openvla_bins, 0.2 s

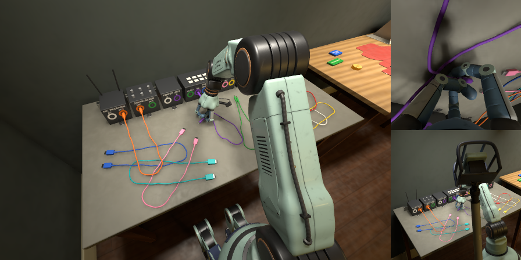R 46 -50 784, -15 74 65, -61 45 -65, 11, tips 0 28 101, 5 -3 129, -5 -4 129. Base. Camera 589, 0 -61 -79

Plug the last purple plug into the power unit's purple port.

128 128 128 128 128 128 32 128 129 129 127 128 128 129 128 128 128 128 128
